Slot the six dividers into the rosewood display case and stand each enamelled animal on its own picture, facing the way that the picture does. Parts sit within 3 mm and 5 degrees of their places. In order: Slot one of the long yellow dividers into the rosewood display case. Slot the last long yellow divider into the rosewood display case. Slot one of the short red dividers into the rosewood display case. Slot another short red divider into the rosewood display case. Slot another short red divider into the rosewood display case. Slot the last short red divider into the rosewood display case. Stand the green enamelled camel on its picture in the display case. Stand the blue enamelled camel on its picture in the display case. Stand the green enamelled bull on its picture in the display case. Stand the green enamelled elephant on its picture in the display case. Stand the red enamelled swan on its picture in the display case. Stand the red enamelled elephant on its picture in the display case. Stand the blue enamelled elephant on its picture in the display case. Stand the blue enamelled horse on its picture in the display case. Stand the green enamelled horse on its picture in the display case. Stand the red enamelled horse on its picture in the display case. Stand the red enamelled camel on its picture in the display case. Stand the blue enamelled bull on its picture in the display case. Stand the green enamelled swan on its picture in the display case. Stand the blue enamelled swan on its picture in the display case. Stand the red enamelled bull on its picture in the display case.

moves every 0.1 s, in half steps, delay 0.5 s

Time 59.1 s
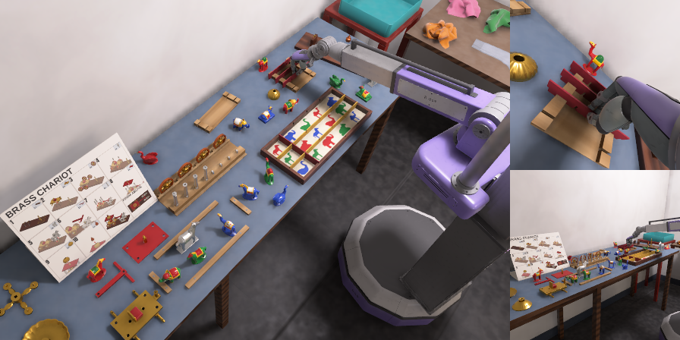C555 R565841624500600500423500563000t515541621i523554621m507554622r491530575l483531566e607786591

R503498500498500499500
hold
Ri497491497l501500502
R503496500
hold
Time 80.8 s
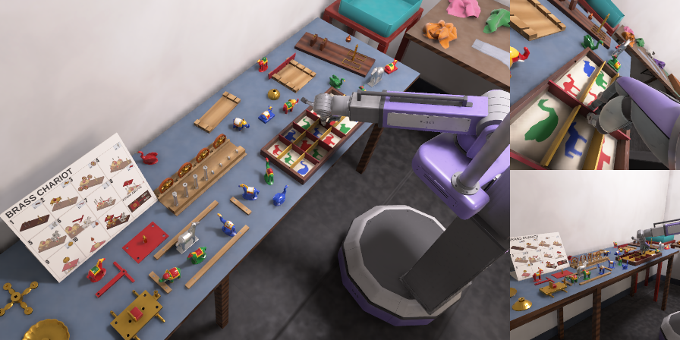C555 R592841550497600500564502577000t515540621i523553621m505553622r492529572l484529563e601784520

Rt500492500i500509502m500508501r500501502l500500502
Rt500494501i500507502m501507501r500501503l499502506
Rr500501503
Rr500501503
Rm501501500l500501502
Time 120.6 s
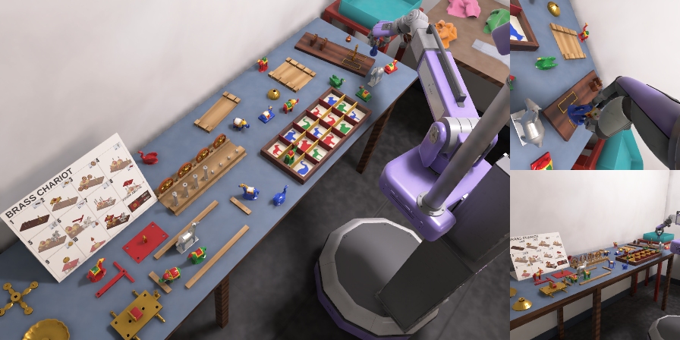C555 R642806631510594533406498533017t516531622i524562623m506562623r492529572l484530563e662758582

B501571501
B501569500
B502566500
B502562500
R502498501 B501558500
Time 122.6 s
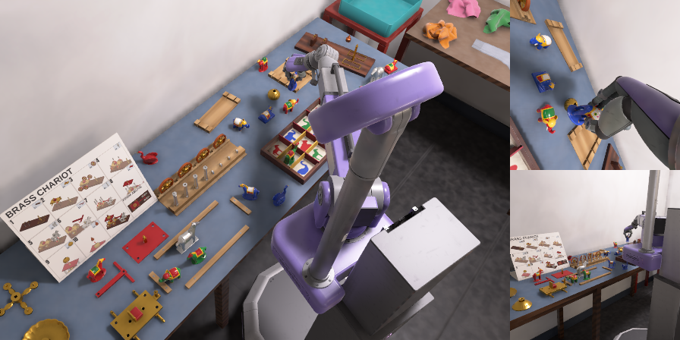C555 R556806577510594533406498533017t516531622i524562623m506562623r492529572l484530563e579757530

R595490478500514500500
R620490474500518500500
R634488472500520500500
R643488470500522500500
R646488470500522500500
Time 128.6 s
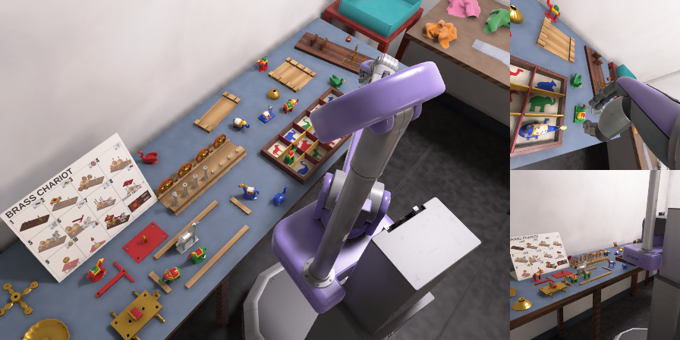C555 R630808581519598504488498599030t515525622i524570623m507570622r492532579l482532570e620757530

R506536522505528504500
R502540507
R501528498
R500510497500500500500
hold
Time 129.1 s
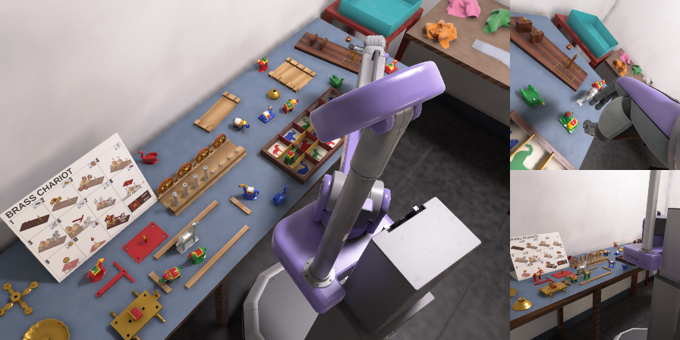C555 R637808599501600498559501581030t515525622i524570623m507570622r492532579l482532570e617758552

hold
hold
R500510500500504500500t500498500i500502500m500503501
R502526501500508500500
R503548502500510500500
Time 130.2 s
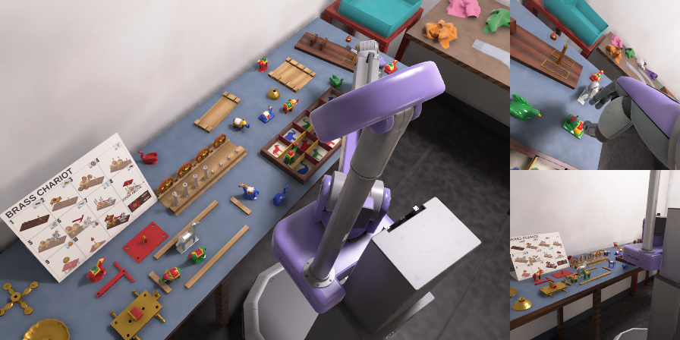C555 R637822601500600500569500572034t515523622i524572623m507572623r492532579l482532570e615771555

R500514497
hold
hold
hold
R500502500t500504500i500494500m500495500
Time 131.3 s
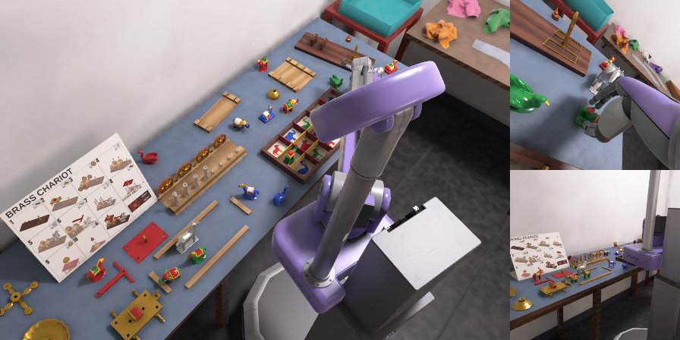C555 R637840602500600500570500571029t515525622i524569623m507570623r492532579l482532570e615785555

Rt500508497i499497499m499496498r500499498l500500499
Rt502517494i498493498m499493496r500499496l501499497
Rt502521492i499491497m499492495l501499496
Rt502519493r500499496l502499496
Rr500499496l501499496
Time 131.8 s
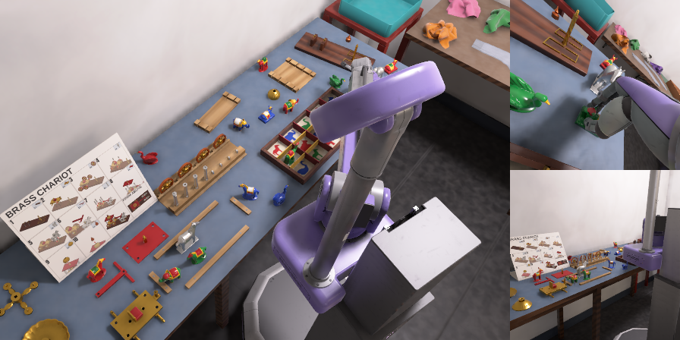C555 R637841602500600500570500571016t515530623i524559622m507562624r492532579l482532570e615785555

Ri498491498m499491496r500499496l501499496
Rr500499496l501499496
Rt502519493r500499496l501500496
Rm500491496l501499502
Rl501500503
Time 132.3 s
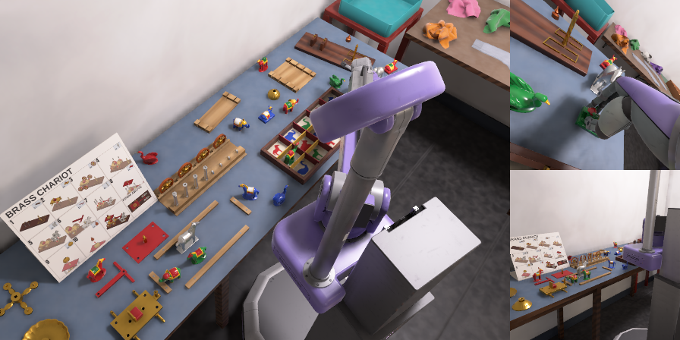C555 R637841602500600500570500571013t515532622i524558622m506561623r492530574l483531565e615785555

hold
hold
Rl501500502
hold
hold
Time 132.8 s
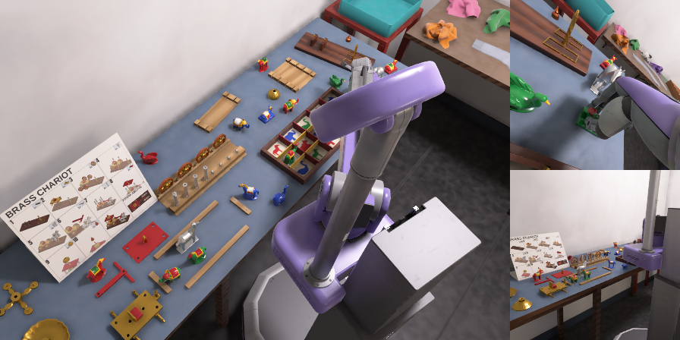C555 R637841602500600500570500571012t515532622i524558622m506561623r492529570l484530561e615785555

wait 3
R498484499
R498468499
R500448497
R501434498
R501418498
R498408496500504500500
R491396481500518500500
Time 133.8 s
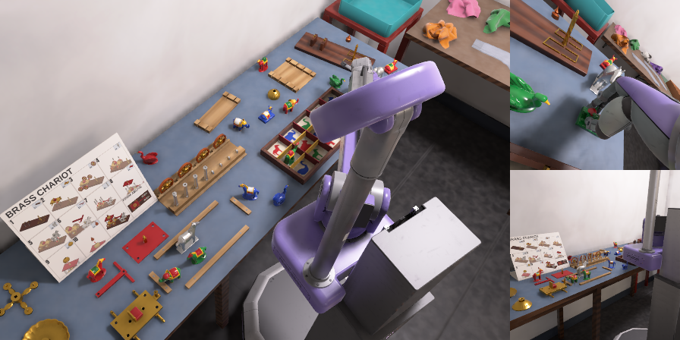C555 R637839602500600500570500571012t515532622i524557622m506561623r492529571l484529562e615783555

R482392460500536500500
R467410426500562500500
R455438403498584499500
R450466389498598499500
R449484386498600499500
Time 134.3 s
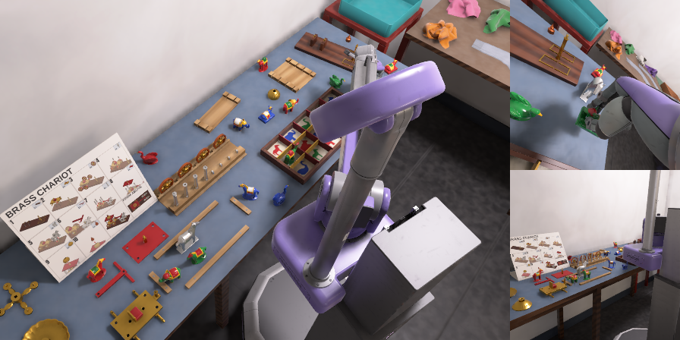C555 R637820601500600500572500569012t514532622i524557622m506561623r492529571l484529562e614765554

R449494386498600499500
R450498389497598500500
R455498398497592500500
R460502412497578500500
R471514432499560502500
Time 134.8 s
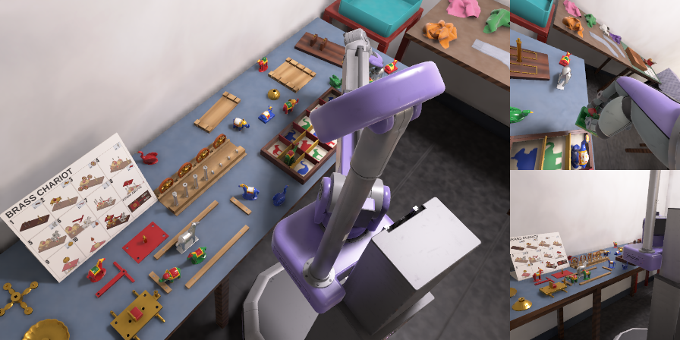C555 R628804580500600501599500513012t514532622i524557622m506561623r492529571l484529562e597753547

R479530450503544502500
R490542473499524502500
R495548489494510501500
R500546500494502501500
R500542500
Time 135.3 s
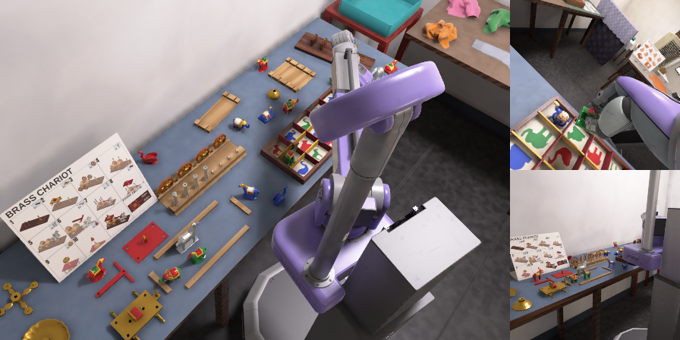C555 R617804555500600502581501441012t514532622i524557622m506561623r492529571l484529562e591754542

R501526498
R501512498
hold
R500500500
hold
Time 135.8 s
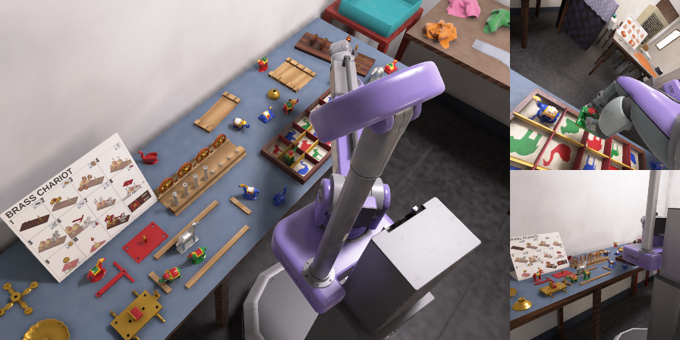C555 R615814551500600500571500429012t514532622i524557622m506561623r492529571l484529562e591763543

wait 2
R498508499497504498500
R498522499494508495500
R499546502492510494500
R499566502493510492500
R498574499
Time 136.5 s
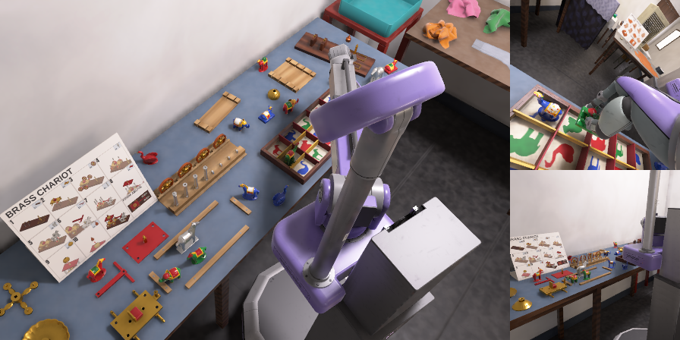C555 R615817551500600500571500429012t514532622i524557622m506561623r492529571l484529562e591765543

R498572499497504498500
R501554498
R500538500
R500520497
R498508499
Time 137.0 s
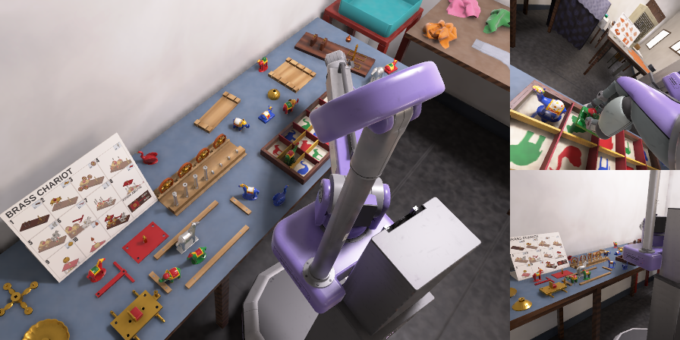C555 R615830551504600495566493425012t514532622i524557622m506561623r492529571l484529562e590778547

hold
R500502500
hold
hold
Rt502514495i499494498m500493497r500500498l500500502
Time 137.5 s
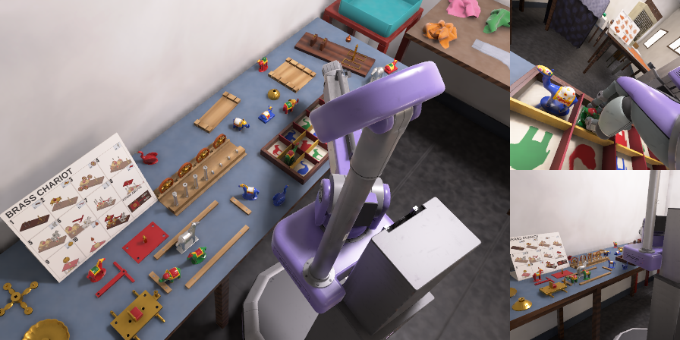C555 R615839551505600494565492424012t514532622i524557622m506561623r492529571l484529562e590786548

Rt501505498i500498499m500498499r500500499l500500501
Rt500499500i500501500m500501500r499500500l501500500
Rr499500500l501500500
R497500500t500499500i499500500m500501500r500500499
R497500500t500499500i499500500r500500499
Rt500497500i500502501m500503500
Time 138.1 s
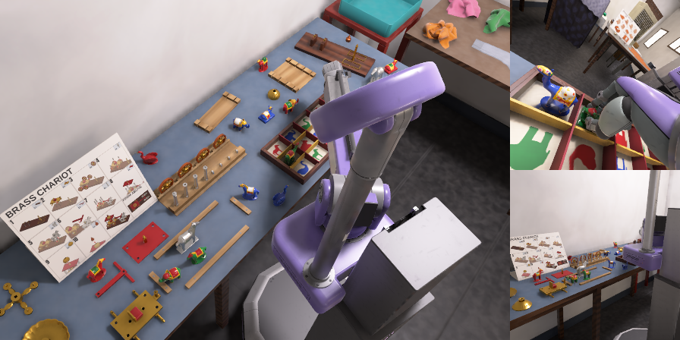C555 R615839551504600494565493424012t514532622i524558622m507561623r492529571l484529562e590786548

R500500500t500495500i500508501m500506500r500501502l500501502
Ri500511500m500506499r500501503l499501504
Rt501498500i500507500m500503500
Rt501498501i500502500r499501503l499502505
Ri500499499m500499500r499501503l500502505
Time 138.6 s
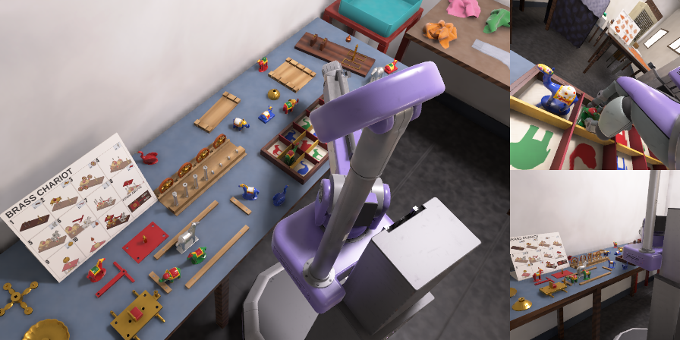C555 R614839551504600494565492424017t514530622i524560622m507563623r492529571l484529562e590786548

R500490500t501498501m500499500r500501503l500502504
R500476500
R500458500l500501502
R500440500t500501500
R500426497504500501500
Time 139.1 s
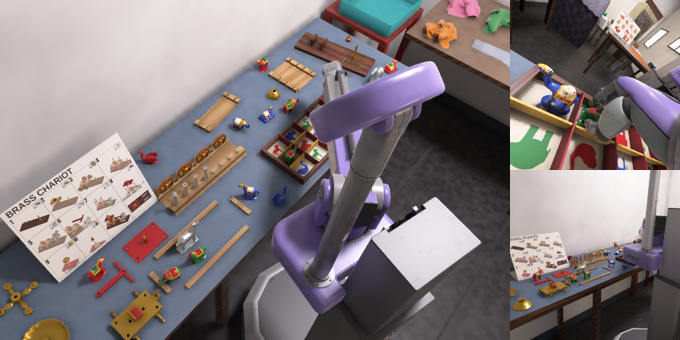C555 R614839551504600494565493424026t514527622i524569623m507569623r491531576l482531568e590786548

R500420497510500500500
R493412500510492500500
R482398507508478499500
R459410519501454498500
R428450534491426499500
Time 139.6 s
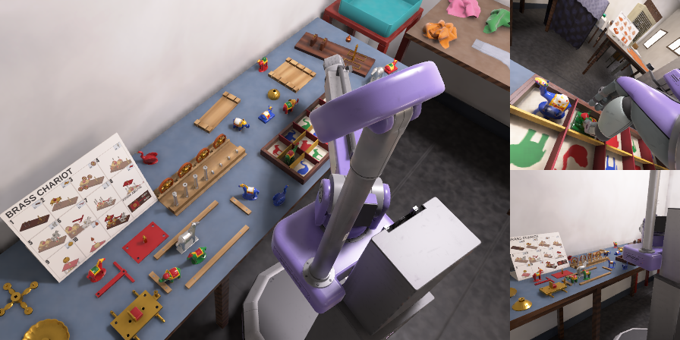C555 R614828551504600495565494424027t515526622i524568623m507568623r492531578l482532570e590776548

R398484545487406498500
R379498548491398499500
R369500541497400500500
R360500532502402501500
R356500524502406501500
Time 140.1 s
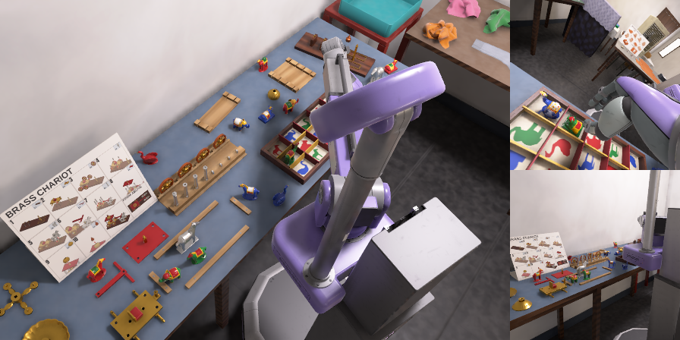C555 R607807555505600500584496446026t515527622i524568623m507568623r492531578l482532570e579758542

R355500516500410503500
R355502506500414503500
R352500496500418503500
R353500484500422503500
R353500477499422502500
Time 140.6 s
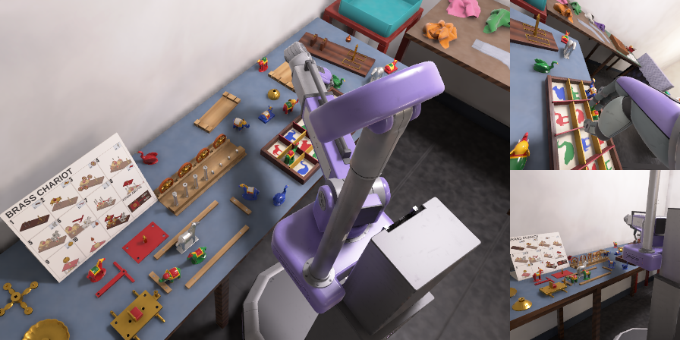C555 R577807564507600500597494521026t515527622i524568623m507568623r492531578l482532570e556758532

R355500468499422502500
R359500459500426503500
R362500449500428503500
R365500441499430502500
R368500433498430503500
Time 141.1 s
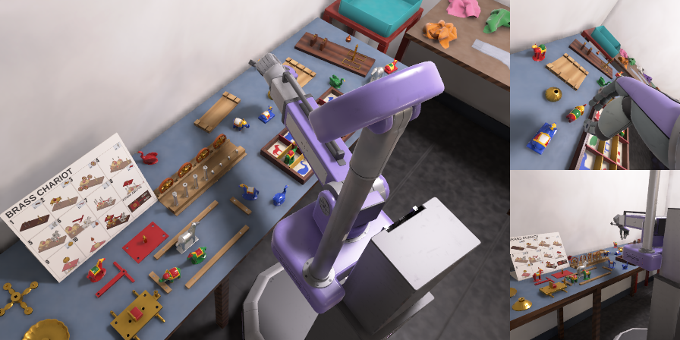C555 R536807564505600503554495584026t515527622i524568623m507568623r492531578l482532570e533758514

R373500427498430503500
R378500419499430502500
R382500411499430502500
R388500406499432502500
R393500399498432503500
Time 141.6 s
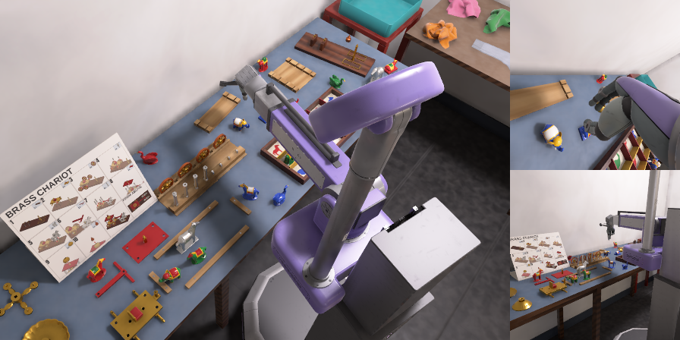C555 R505807552504600505500495600026t515527622i524568623m507568623r492531578l482532570e522758503

R399500391496432502500
R406500384497432500500
R412500379499430502500
R422500376499432502500
R430500372497432500500
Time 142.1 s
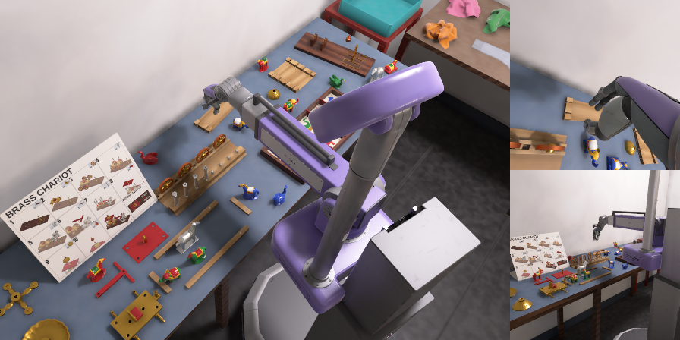C555 R472807528501600506439496579026t515527622i524568623m507568623r492531578l482532570e508757487

R435498366497430500500
R443498362497428500500
R452500359497426500500
R462500356497424500500
R472498356497426500500
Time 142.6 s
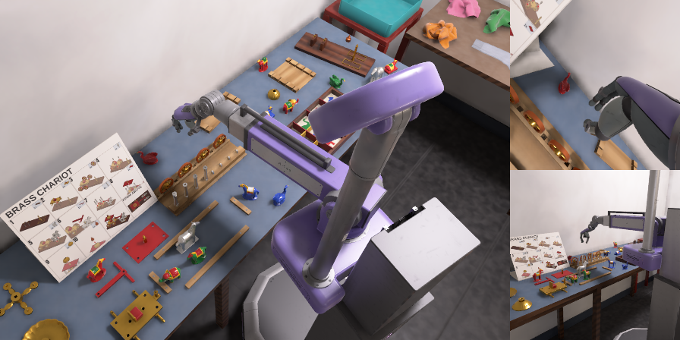C555 R452807502499600506408497538026t515527622i524568623m507568623r492531578l482532570e500757477

R478498353497424500500
R488500353497420500500
R498500353497418500500
R510498354498416499500
R519498355498412499500
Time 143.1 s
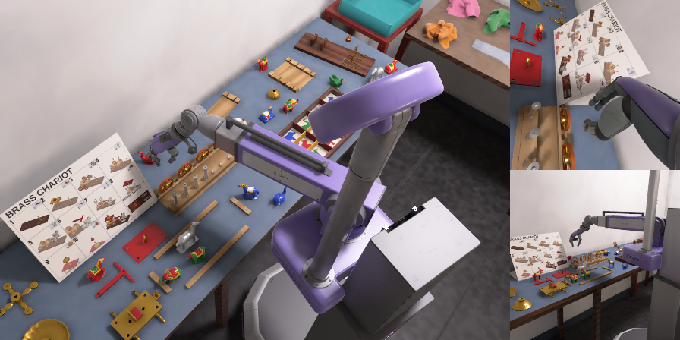C555 R438807463497600505405499470026t515527622i524568623m507568623r492531578l482532570e487757460

R528500357498408499500
R537500361497404500500
R546498365498400499500
R550498381498400499500
R551500396498404499500
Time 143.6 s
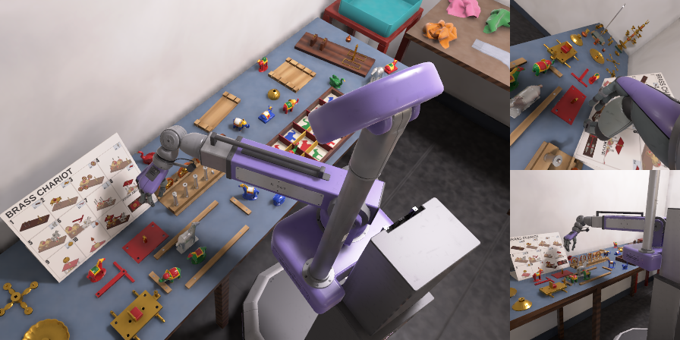C555 R438807426495600503448500414026t515527622i524568623m507568623r492531578l482532570e476756443

R546502417498416499500
R539506437498428499500
R528518458498448499500
R514534481500472497500
R506536495
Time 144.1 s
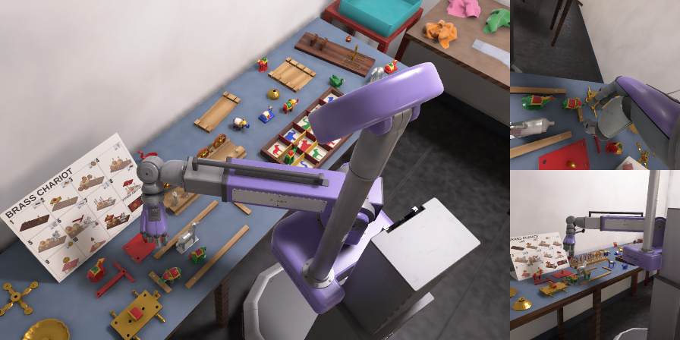C555 R449807394494600499530501405026t515527622i524568623m507568623r492531578l482532570e465756418

R503526500
R502512501
hold
hold
hold
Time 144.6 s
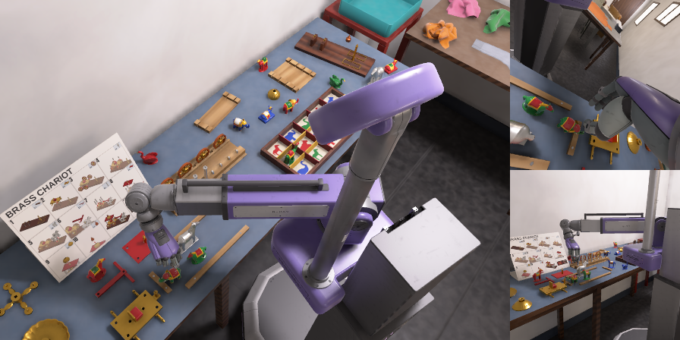C555 R454812384496600497563500423026t515527622i524568623m507568623r492531578l482532570e462759406

hold
hold
R503498502
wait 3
R502512501500504500500t500498500i500502500m500502500
R502526504500506500500t500495500i500506500m500506500
R502538504499508502500t500494500i500506500m500507500
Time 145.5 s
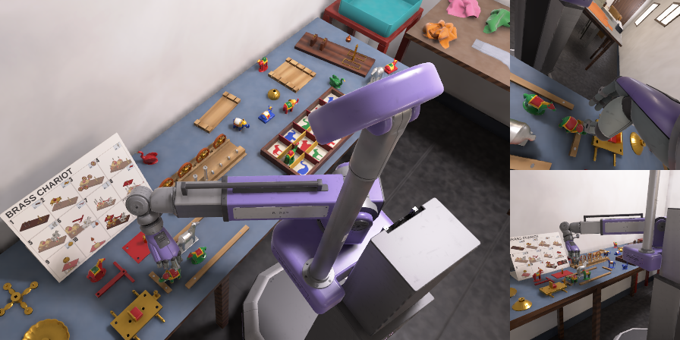C555 R454815384496600497563500423026t515527622i524568623m507568623r492531578l482532570e461763406

R500544503499506502500
R502548501500504500500i500502500
R502548501
R502550501
R502548501
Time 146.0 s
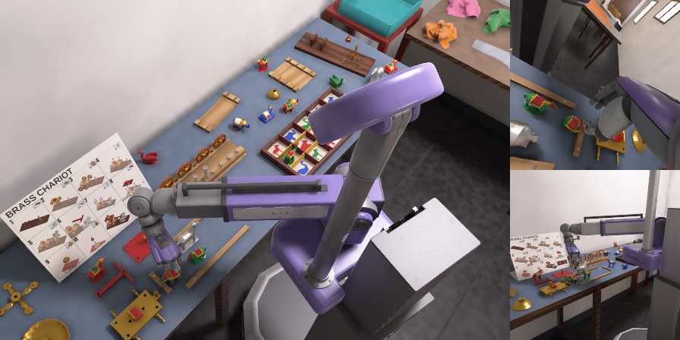C555 R454820385496600497560500420035t515523622i524573623m507573623r492531578l482532570e462767407

R502546501
R502540501
R502528501
R502512501
R502504501
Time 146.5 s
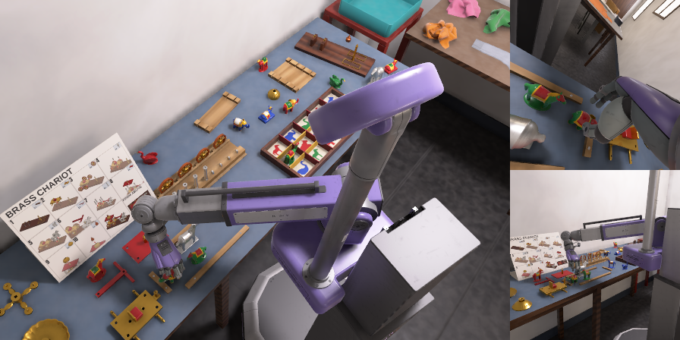C555 R454832385496600497559500419039t515521622i524575623m507575623r492531578l482532570e462778407

hold
hold
hold
R500502500500504500500t500505500i500498500m500497500
R500504500500506500500t500506500i500497500m500495500
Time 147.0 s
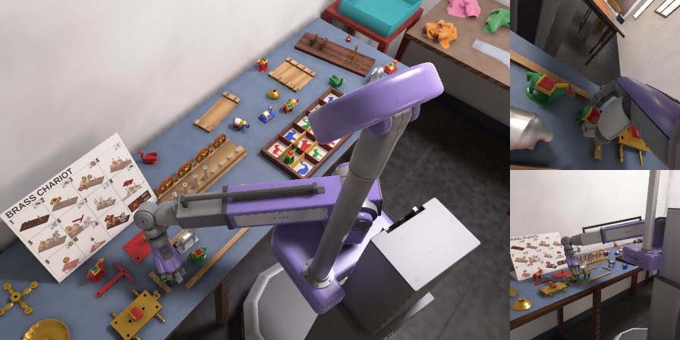C555 R454839385496600497559500419039t515521622i524575623m507575623r492531578l482532570e462783407

Rt500506500i500497500m500495500
R502500501t500505500i500497500m500495500
Rt500504500i500497500m500495500
Rt500500499m499500500
Ri500497500
Ri500497500m500500499
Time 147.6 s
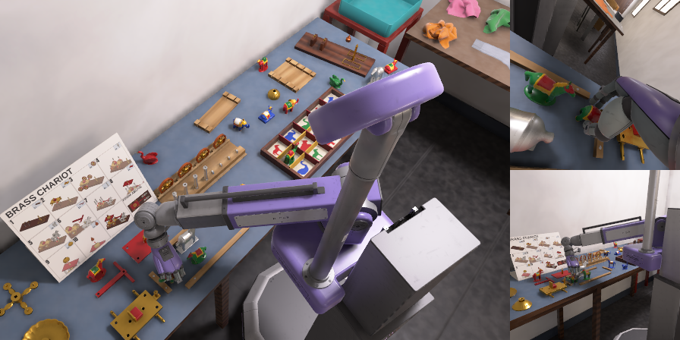C555 R454840385496600497557500418031t515526622i524572623m507571623r492531578l482532570e462784407

Ri500497500
Ri500501500
Rt500506499i499500500m500497500r500500498l500500499
Rt501510498i499497500m500495499r500499496l501499496
Rl502499496
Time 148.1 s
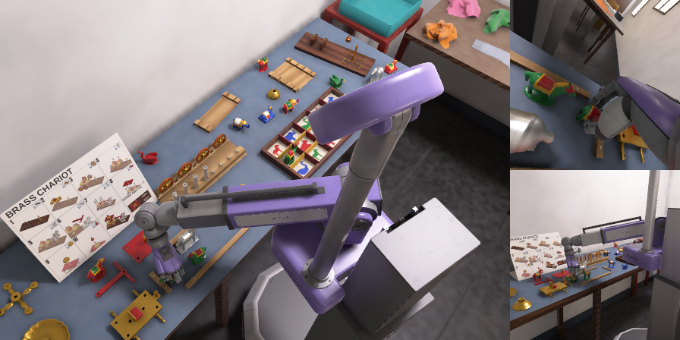C555 R454840385496600497557500418028t515526622i524568623m506570623r492531578l482532570e462784407

Rt500509498i500495499m500494498r500499496l502499496
Rt500509498i500494499r500499496l502499496
Rt500510497m500493498r500499496l501499496
Rt501511497r500499496l501499496
Rr500499496
